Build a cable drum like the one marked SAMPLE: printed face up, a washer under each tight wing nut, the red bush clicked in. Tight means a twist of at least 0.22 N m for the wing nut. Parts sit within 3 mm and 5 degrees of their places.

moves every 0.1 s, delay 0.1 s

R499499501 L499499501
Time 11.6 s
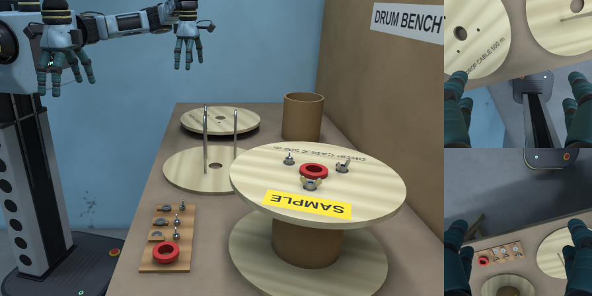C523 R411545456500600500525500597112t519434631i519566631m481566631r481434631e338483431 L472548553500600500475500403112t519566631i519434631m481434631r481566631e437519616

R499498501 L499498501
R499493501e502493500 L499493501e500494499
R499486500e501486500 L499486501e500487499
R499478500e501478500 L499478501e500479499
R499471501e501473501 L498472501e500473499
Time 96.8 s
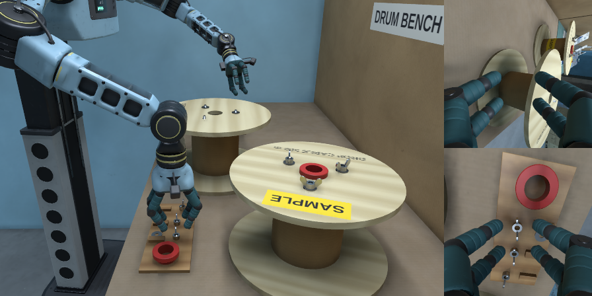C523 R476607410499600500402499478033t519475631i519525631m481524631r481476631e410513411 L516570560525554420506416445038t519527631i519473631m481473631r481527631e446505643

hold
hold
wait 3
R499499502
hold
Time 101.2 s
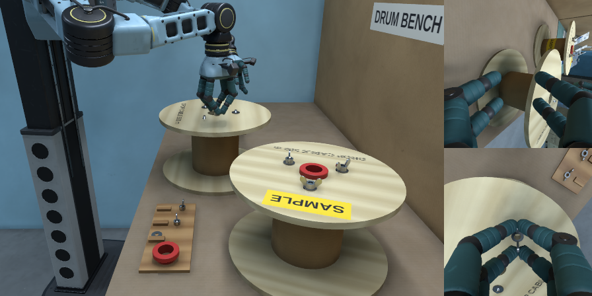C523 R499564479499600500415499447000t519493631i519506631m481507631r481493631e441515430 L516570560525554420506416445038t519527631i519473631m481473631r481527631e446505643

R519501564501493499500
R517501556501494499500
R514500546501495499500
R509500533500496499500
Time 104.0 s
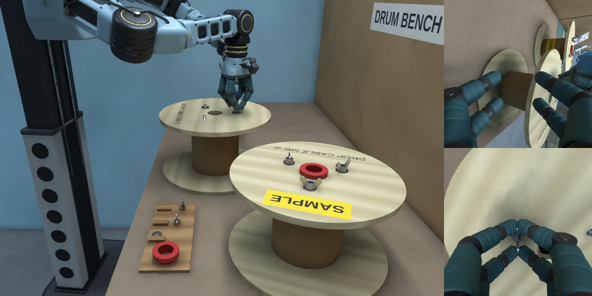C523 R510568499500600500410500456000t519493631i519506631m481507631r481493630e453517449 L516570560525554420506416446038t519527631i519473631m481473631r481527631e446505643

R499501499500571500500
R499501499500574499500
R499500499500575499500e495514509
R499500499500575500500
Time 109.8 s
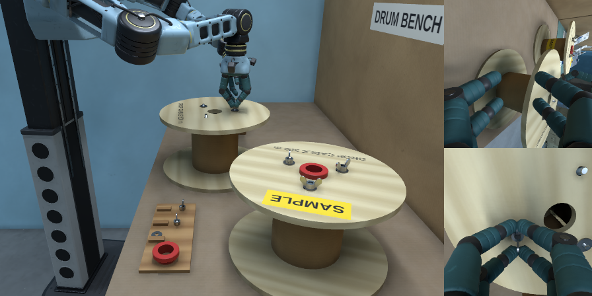C523 R510568505500600500406500535000t519492631i519506631m481507631r481493631e453519453 L516570560525554420506416445038t519527631i519473631m481473631r481527631e446505644

R498497499500575500500
R498497499500575500500
R498497499500575500500
R498497499500574500500
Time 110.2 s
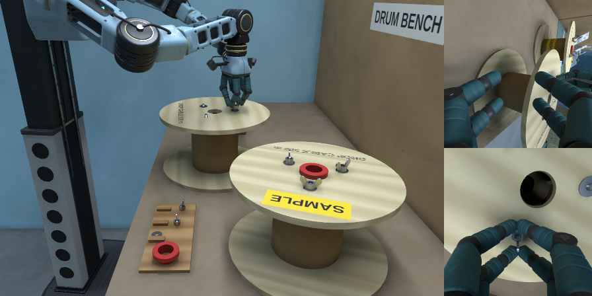C523 R510568505499600500464500593000t519492631i519506631m481507631r481493631e452523455 L516570560525554420506416445038t519527631i519473631m481473631r481527631e446505644

R498497499500570500500
R497497499500551500500
hold
hold
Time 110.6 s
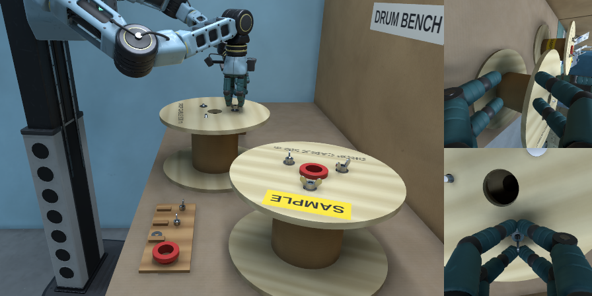C523 R510568504499600500526500596000t519492631i519506631m481507631r481493631e450526457 L516570560525554420506416445038t519527631i519473631m481473631r481527631e446505644

hold
hold
R497497499500500500500
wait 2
R498499499t500506498i500490495m500491496r500509496
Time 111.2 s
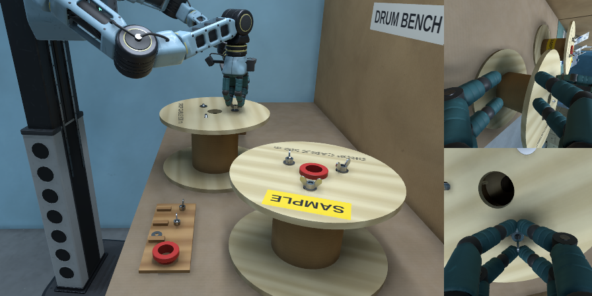C523 R510568504500600500530500596000t519492631i519506631m481507631r481493631e450526457 L516570560525554420506416446038t519527631i519473631m481473631r481527631e446505644

Rt500501500i500501500m500501500r500501500
R498498499t500498500i500502500m500502500r500498500
R499497500t500496500i500504500m500504500r500496500
R499492500t500489500i500511500m500510500r500489500
R498486498500499500500t500485500i500517500m500515500r500484500
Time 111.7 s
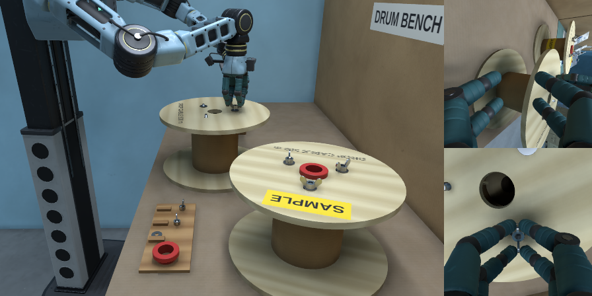C523 R510568505499600500529500596005t519489631i519510631m481511631r481490631e450526458 L516570560525554420505416445038t519527631i519473631m481473631r481527631e446505643

R494480488500494500500t500489500i500513500m500512500r500487500
R489477476500487499500
R482481458500478499500e491485455
R475488444500470500500e482481440
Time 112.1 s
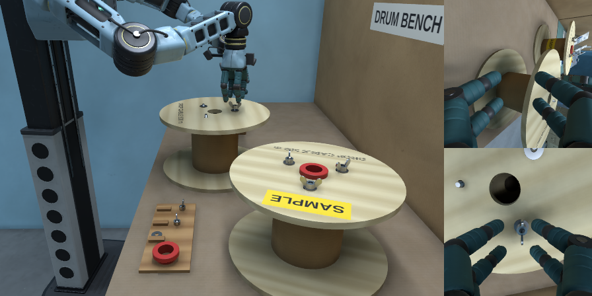C523 R508562501500600500521500598032t519476631i519524631m481524631r481476631e449524451 L516570561525554420506416446038t519527631i519473631m481473631r481527631e446505643

R471494434500465501500
R468497431500463501500
R468498431500462501500
R468499431499462501500
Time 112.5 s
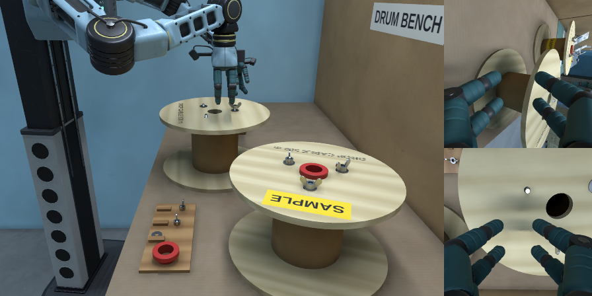C523 R500559480501600501483500599033t519476631i519524631m481524631r481475631e439518430 L516570560525554420506416445038t519527631i519473631m481473631r481527631e446505643

R469503432499461501500
R469510432499460501500
R471522436500458501500
R473532440500458501500
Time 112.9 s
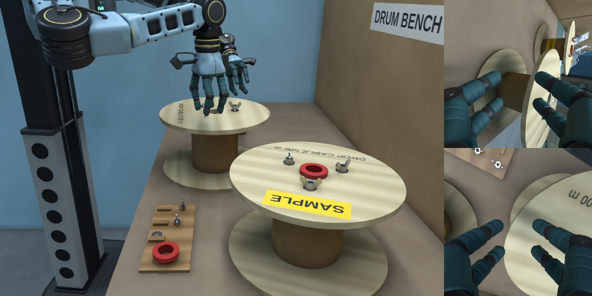C523 R490561458501600500443500582033t519476631i519524631m481524631r481475631e423512415 L516570560525554420506416446038t519527631i519473631m481473631r481527631e446505643

R476544448500458501500
R479552454499460500500
R481558460499461500500
R482561463499462499500
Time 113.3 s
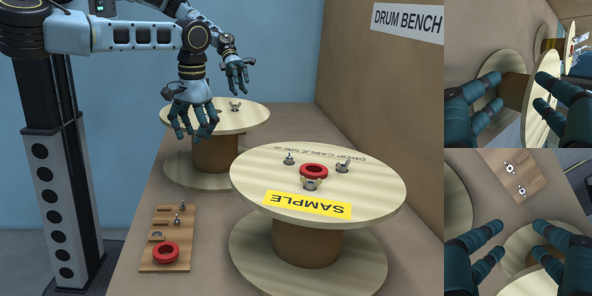C523 R483576441499600501412499547033t519476631i519525631m481524631r481475631e413509410 L516570560525554420506416445038t519527631i519473631m481473631r481527631e446505643

R483561465499463499500
R484559466500464499500
R485553470500468499500
R487545475499473499500
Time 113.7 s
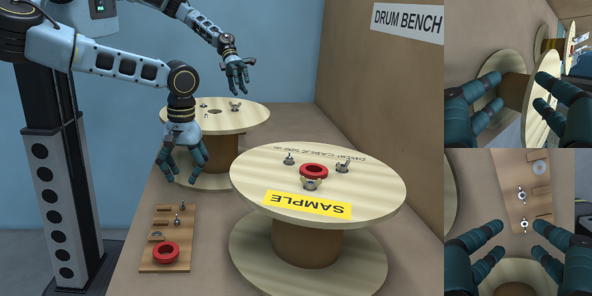C523 R478596429499600501400499508033t519476631i519525631m481524631r481475631e410511411 L516570560525554420506416445038t519527631i519473631m481473631r481527631e446505643

R491533483499480499500
R494522489499487499500
R496511494499493500500
hold
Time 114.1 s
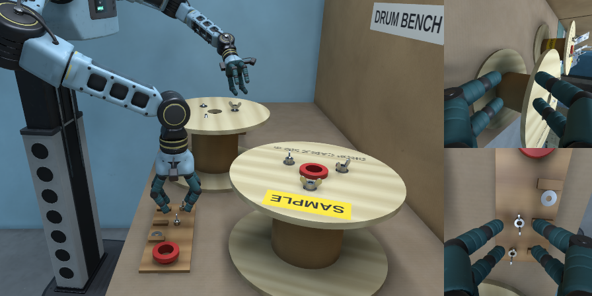C523 R475606423500600500401500486033t519476631i519525631m481524631r481475631e410513411 L516570560525554420506416445038t519527631i519473631m481473631r481527631e447505643

hold
R499500501
R499500501500500499500
hold
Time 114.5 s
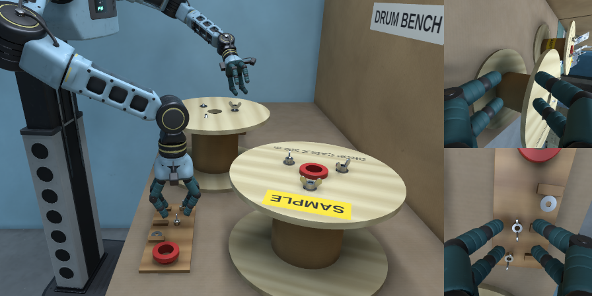C523 R475607423500600500401500484033t519476631i519525631m481524631r481475631e410513412 L516570560525554420506416445038t519527631i519473631m481473631r481527631e447505643

hold
hold
R500502501t500505500i500494500m500495500r500505500
R500507501
R500513501t500505500i500494500m500495500r500505500
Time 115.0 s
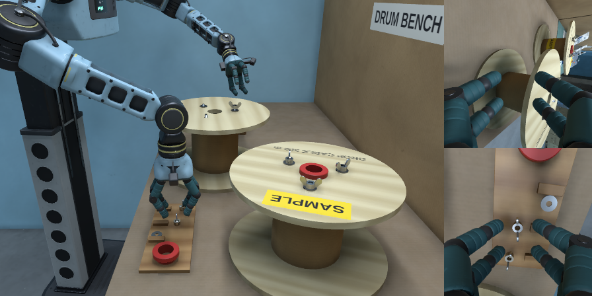C523 R475608423500600500401500484028t519478631i519522631m481522631r481477631e410514412 L516570560525554420506416445038t519527631i519473631m481473631r481527631e446505643

R499517501t500505500i500494500m500495500r500505500
R499515500t500505500i500494500m500495500r500505500
R499512500500500500500t500505500i500494500m500495500r500505500
Rt500505500i500494500m500495500r500505500
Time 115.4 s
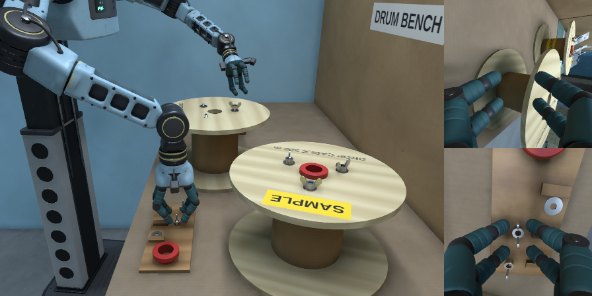C523 R475613423500600500401500484014t519485631i519515631m481516631r481483631e411517413 L516570560525554420506416445038t519527631i519473631m481473631r481527631e447505643

Rt500505500i500494500m500495500r500505500
Rt500505500i500494500m500495500r500505500
Rt500505500i500494500m500495500r500505500
Rt500505500i500495500m500495500r500505500
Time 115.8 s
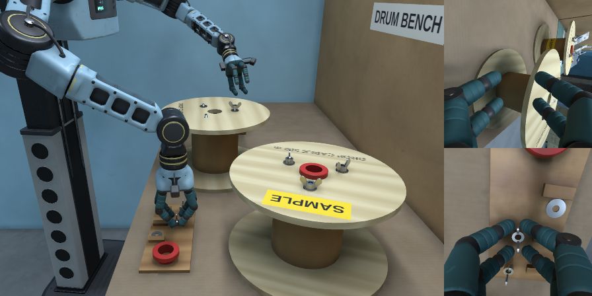C523 R475614423500600500401500484002t519491631i519508632m481511631r481489631e411517414 L516570560525554420506416445038t519527631i519473631m481473631r481527631e446505643

Rt500500499i500499499m500495500r500505500
Rt500499499m500499500r500503500
R499499501t500506498i500490496m500493497r500507497
R499494501t500512495i500483492m500486492r500513493
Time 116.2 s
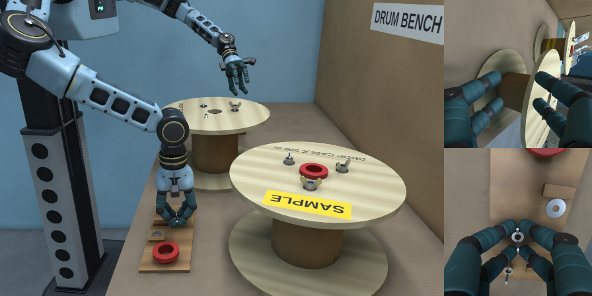C523 R475614423500600500401500484001t519491631i519508631m481509632r481492632e411517414 L516570560525554420506416445038t519527631i519473631m481473631r481527631e446505643

R499487501t500515493i500479489m500480489r500518489
R500475505500498500500i500479489
R500464511500496500500t500513494m500482490r500517491
R501454522500492500500
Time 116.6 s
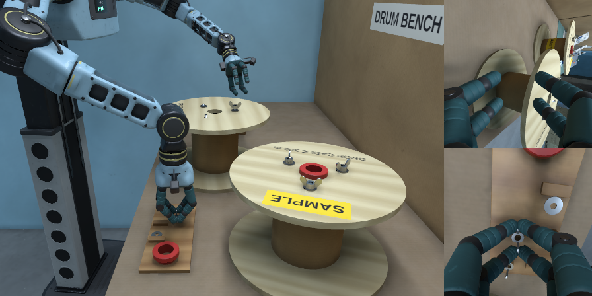C523 R475609424500600500401500483000t519493631i519506631m481507631r481493630e410514412 L516570560525554420506416445038t519527631i519473631m481473631r481527631e446505643

R501448531500489500500
R501444537500487500500
R501442539500487501500
R501442540501486501500
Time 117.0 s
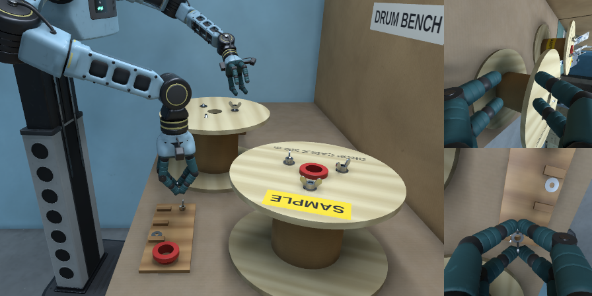C523 R476593434501600499404501471000t519493631i519506631m481507631r481493630e409508409 L516570560525554420506416445038t519527631i519473631m481473631r481527631e447505643

R502443541501486501500
R502446544501485501500
R502450549500485501500
R503458555500485500500
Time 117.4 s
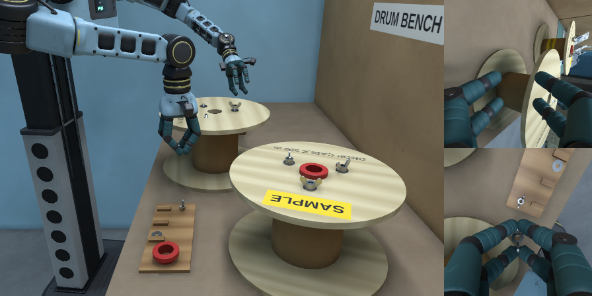C523 R477574447500600500410500457000t519493631i519506631m481507631r481493630e412506409 L516570560525554420506416445038t519527631i519473631m481473631r481527631e447505643

R503466560500484500500
R504477565500484500500
R503486568500485501500
R503494570501485501500
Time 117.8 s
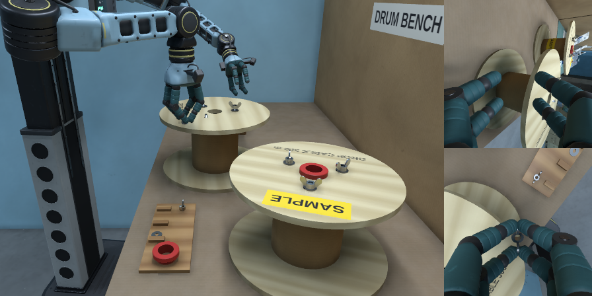C523 R478564467500600499419500442000t519493631i519506631m481507631r481493630e424513416 L516570560525554420506416445038t519527631i519473631m481473631r481527631e447505643

R503498570501486500500
R503500570501486500500
R503501569500486500500
R503501568500486500500
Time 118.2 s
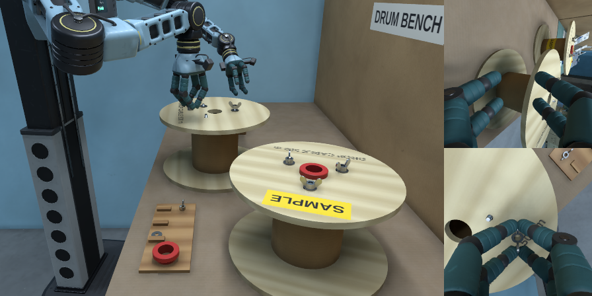C523 R479563489499600500429499429000t519493631i519506631m481507631r481493630e437520430 L516570560525554420506416445038t519527631i519473631m481473631r481527631e446505643

R503501565501487499500e535505547
R502501557501489499500e531497540
R501501547501491499500
R500500533501493499500
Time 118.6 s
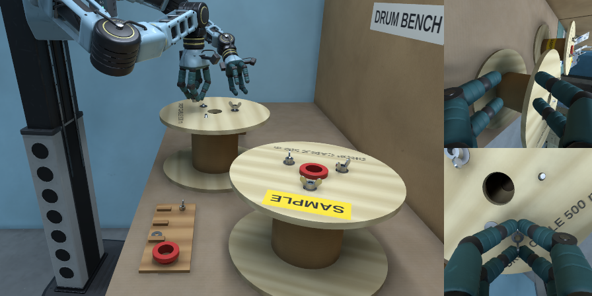C523 R480564510499600499440499420000t519493631i519506631m481507631r481493630e448521444 L516570560525554420506416445038t519527631i519473631m481473631r481527631e446505643

R500500521
R499500511501497499500
R499500504
hold
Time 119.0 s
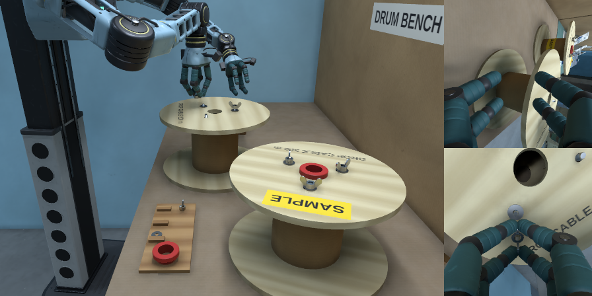C523 R481564518500600500444500417000t519493631i519506631m481507631r481493630e450520448 L516570560525554420506416445038t519527631i519473631m481473631r481527631e446505643

hold
hold
R502501497
R506502495
R511504491
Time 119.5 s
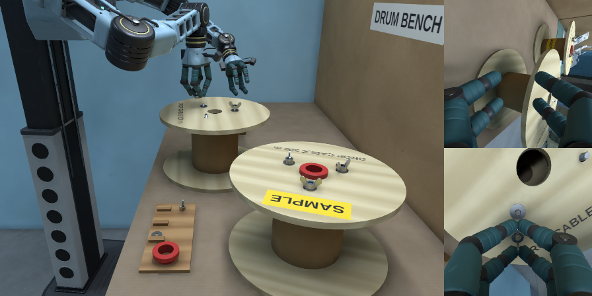C523 R482565517500600500445500417000t519493631i519506631m481507631r481493630e450520448 L516570560525554420506416446038t519527631i519473631m481473631r481527631e446505643

R513505490
R511506490
R508507493
R504507496
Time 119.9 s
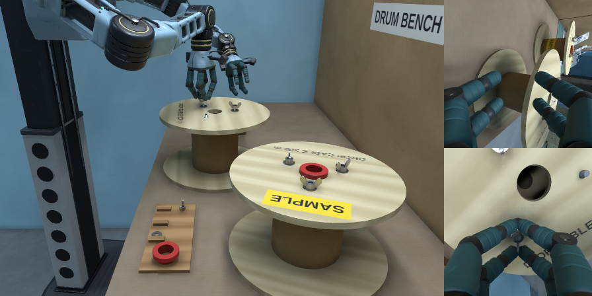C523 R486567515500600500445500417000t519493631i519506631m481507631r481493630e450520447 L516570560525554420506416445038t519527631i519473631m481473631r481527631e446505643

R501507498
R499504499
R499502499500504500500
R499501500500524500500
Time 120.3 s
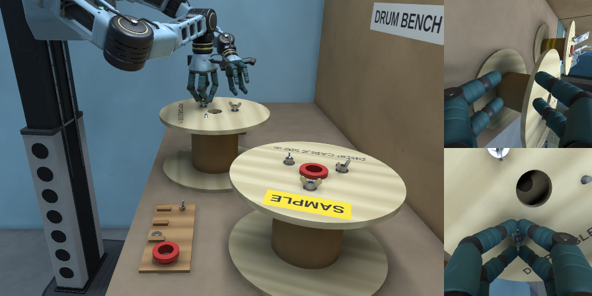C523 R486568514500600500444500417000t519493631i519506631m481507631r481493630e450520447 L516570560525554420505416445038t519527631i519473631m481473631r481527631e446505643

R499501499500546500500
R499501499500563500500
R498501500500571500500
R498501500501574500500
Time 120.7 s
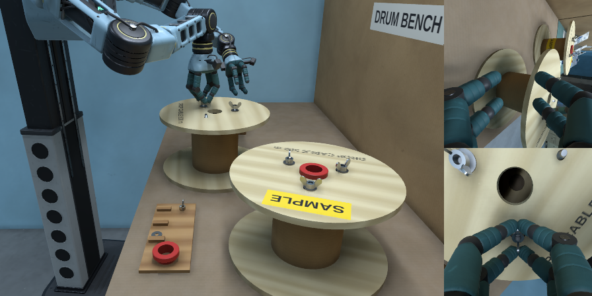C523 R486568514500600500408500461000t519493631i519506631m481507631r481493630e448523448 L516570560525554420506416445038t519527631i519473631m481473631r481527631e446505643

R498501500501575500500e495509505
R499501500501575500500e499502501
R499501500500575500500
R499501500500575500500e501499501
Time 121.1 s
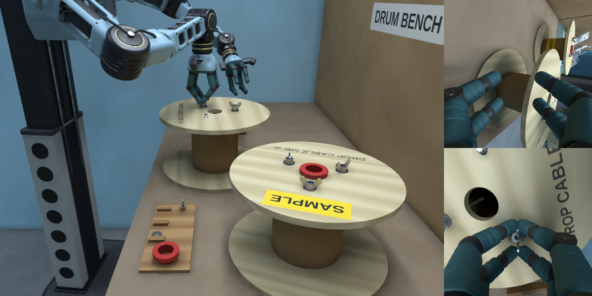C523 R486568514500600500409500543000t519493631i519506631m481507631r481493630e447526449 L516570560525554420505416445038t519527631i519473631m481473631r481527631e447505643

R499501500500575500500
R499501500500575500500
R499500500501572500500
R499499500501552500500
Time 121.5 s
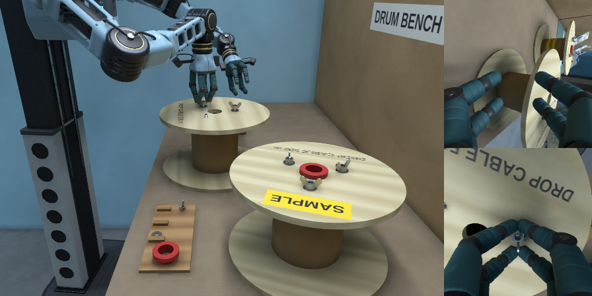C523 R486568514500600500470500595000t519493631i519506631m481507631r481493630e446528451 L516570560525554420506416445038t519527631i519473631m481473631r481527631e447505643

R499497500500530499500
hold
hold
hold
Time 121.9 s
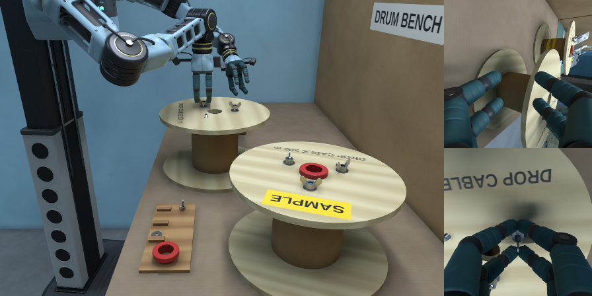C523 R486568514500600500496500600000t519493631i519506631m481507631r481493630e445530452 L516570560525554420506416445038t519527631i519473631m481473631r481527631e446505643

hold
R499498500501500500500t500509496i500485493m500486493r500514493
Rt500503499i500495498m500495498r500505498
Rt500499500i500501500m500501500r500499500
R499497499t500497500i500503500m500503500r500497500
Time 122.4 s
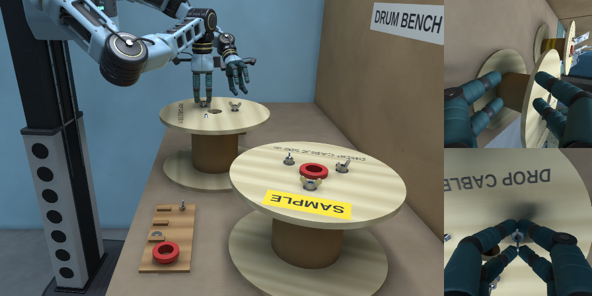C523 R486568515500600500496500600000t519491631i519507632m481508631r481492631e445530452 L516570560525554420506416445038t519527631i519473631m481473631r481527631e446505643

R499494499t500495500i500505500m500505500r500495500
R499490499t500488499i500514499m500512499r500488499
R499484499t500490500i500511500m500510500r500490500
R498480499t500494500i500508499e510488498
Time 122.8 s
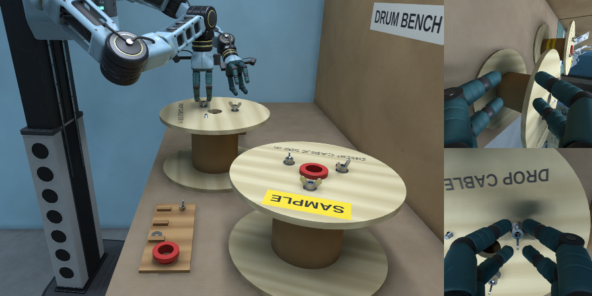C523 R486565515500600500496500600021t519481631i519518631m481517631r481482631e446529452 L516570560525554420506416446038t519527631i519473631m481473631r481527631e446505643

R498481499t500499500e511485496
R499485499i500501500e510485496
R499491499
hold
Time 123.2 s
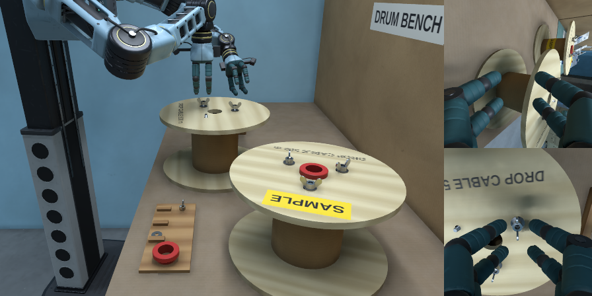C523 R486560515500600500496500600025t519480631i519520631m481520631r481480631e449525450 L516570560525554420506416445038t519527631i519473631m481473631r481527631e446505643

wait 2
Rm500501500
Rt500493502i500506502m500507502r500493502
Rt500479504i500521504m500522504r500479504
Rt500467502i500536502m500536502r500464502
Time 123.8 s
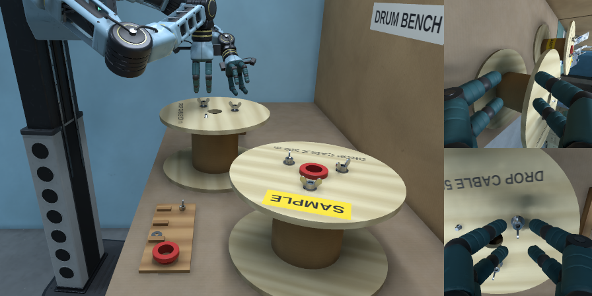C523 R486560515500600500496500600032t519476632i519523633m481523632r481476632e449524450 L516570560525554420506416445038t519527631i519473631m481473631r481527631e446505643

Rt500463498i500538498m500538498r500462498
Ri500527496m500527496r500473496
Rt500487497
Ri500506498
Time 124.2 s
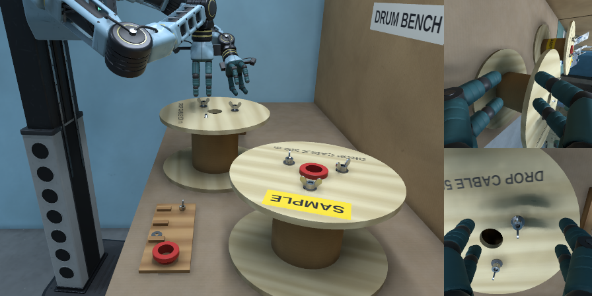C523 R486560515500600500496500600110t519436632i519562633m481562632r481438632e449524450 L516570560525554420506416445038t519527631i519473631m481473631r481527631e446505643

hold
R499499498t500506500i500495500m500494500r500506500
R498499493500498500500t500512500i500489500m500488500r500512500e501493493
R496499485500495500500t500511500i500489500m500488500r500512500e500488483
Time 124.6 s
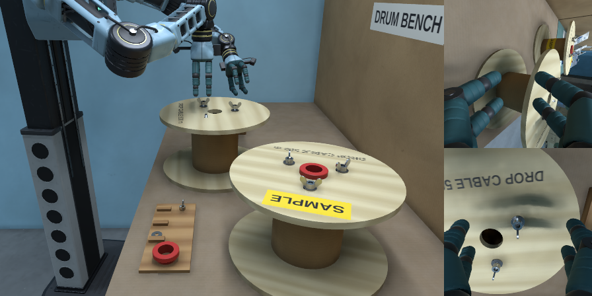C523 R486560514500600500496500600103t519441632i519560632m481559632r481441632e449524450 L516570560525554420506416446038t519527631i519473631m481473631r481527631e446505643

R493500471500489500500t500510499i500490499m500489499r500511499e493487470
R491500456500484500500t500511499i500490499m500489499r500511499
R488500443500479500500t500511495i500490498m500489494r500511494
R486500435500476500500t500513487i500489491m500487487r500513487
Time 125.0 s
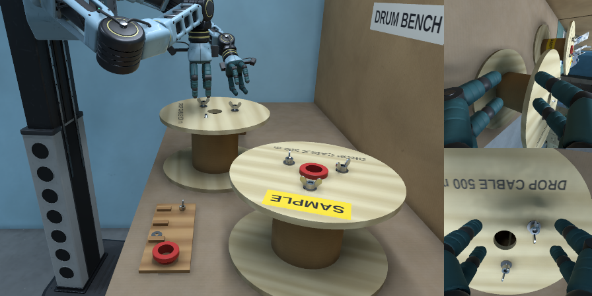C523 R484560502500600500480500598076t519455630i519547631m481545630r481455630e445520438 L516570560525554420506416446038t519527631i519473631m481473631r481527631e446505643

R485502431500474500500t500516483i500486485m500483483r500517483
R485505430499474501500t500513485i500484483m500486485r500514485
R486511431499473501500t500510490i500487486m500490489r500510489
R486517433499473501500t500509495i500491491m500492494r500508494
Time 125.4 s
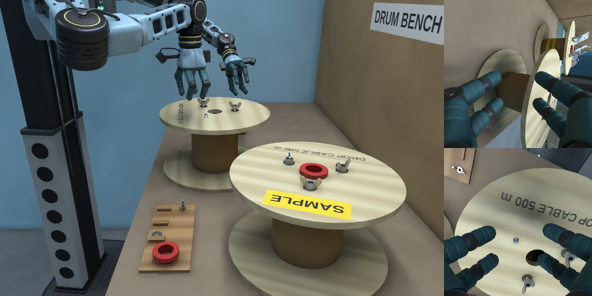C523 R479561480500600501452500588040t519473611i519529614m481528612r481472612e431514421 L516570560525554420506416445038t519527631i519473631m481473631r481527631e446505643

R486524435499473500500t500503498i500492495m500492497r500507497
R486530437499473500500t500503499i500498497m500497498r500503498
R487536440499473500500t500503500i500497499m500497499r500503499
R488540443500473500500t500501499i500498499
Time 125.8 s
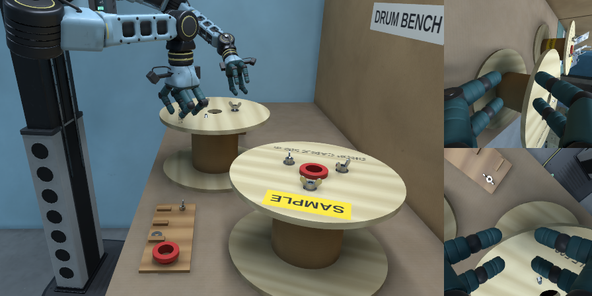C523 R475571459500600500428500569029t519478609i519524609m481522609r481478609e416507411 L516570560525554420506416445038t519527631i519473631m481473631r481527631e446505643

R488543444500473500500t500502499i500494498m500495498r500505498
R488543445500473499500i500498499m500498499r500502499
R488543445499474499500t500504499i500496498m500495498r500505498
R488543445499474499500t500500501i500500501m500501501r500499501
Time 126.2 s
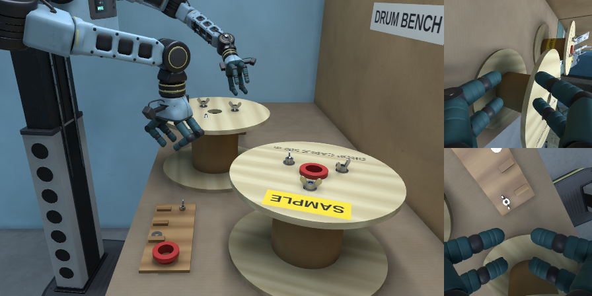C523 R472585441499600501411499545023t519481608i519520608m481518608r481482608e408504408 L516570560525554420506416445038t519527631i519473631m481473631r481527631e447505643

R488544445499474499500
R488544446499474499500
R488543447499474499500
R489541450499475499500
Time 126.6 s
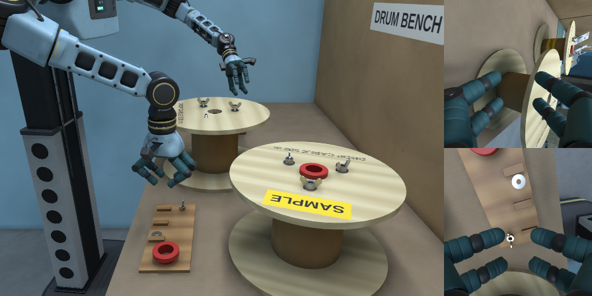C523 R469600424500600501401499517024t519480609i519520609m481519609r481480609e405504407 L516570560525554420506416445038t519527631i519473631m481473631r481527631e447505643

R490536456499478499500
R492530464499482500500
R494521474499487500500
R495514483500491500500
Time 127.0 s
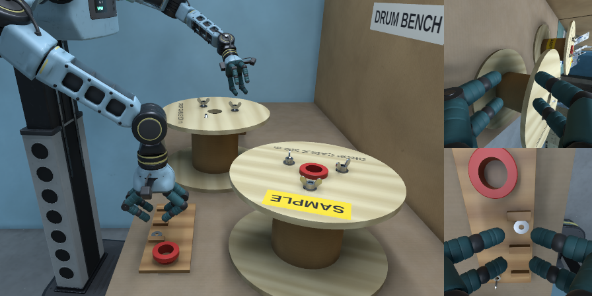C523 R466610410499600500400499495024t519480609i519520609m481520609r481480609e406508409 L516570560525554420506416445038t519527631i519473631m481473631r481527631e447505643

R497507491
hold
hold
hold
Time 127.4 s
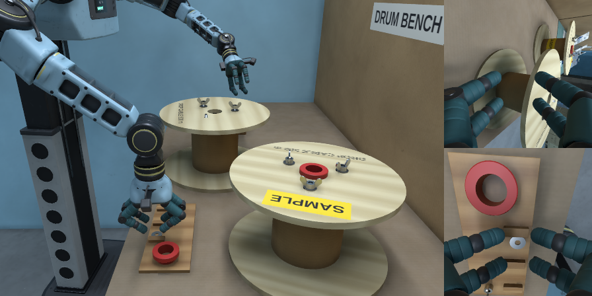C523 R466612408500600500400500491024t519480609i519520609m481520609r481480609e406508409 L516570560525554420506416445038t519527631i519473631m481473631r481527631e447505643

hold
hold
hold
R500499502
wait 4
R499504501t500501499i500498499m500498499r500502499
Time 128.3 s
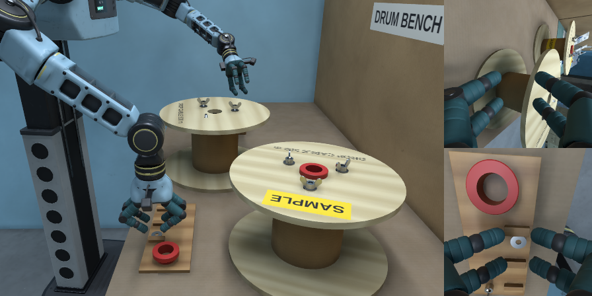C523 R466612408500600500400500491024t519480609i519520609m481520609r481480609e406508409 L516570560525554420506416445038t519527631i519473631m481473631r481527631e447505643

R499508501499501500500t500504498i500495498m500495498r500505498
R498513501t500502499i500498499m500498499r500502499
R499515501t500504499i500495498m500495498r500505498
R499515500500501499500t500500501i500501501m500501501r500499501
